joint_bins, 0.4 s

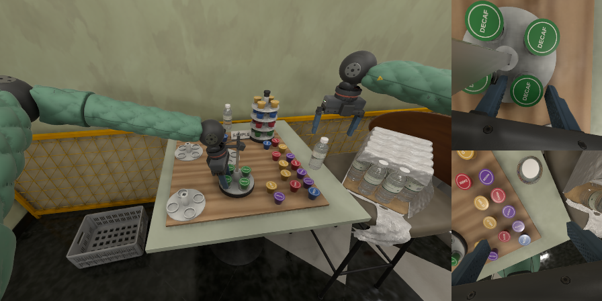R joints 97 54 -86 106 -84 98 -127, 754 -285 242, 0 0 -100, 0 -100 0, 110. L joints 101 43 -111 122 93 -60 -15, 636 77 67, 0 -24 -97, -100 1 0, 55. Torso joints 541. Base. Camera 149 11 566, 80 11 -59, 14 -99 0

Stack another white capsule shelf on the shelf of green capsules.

128 128 128 128 128 128 128 255 135 133 131 131 138 126 119 126 128 128 128 128
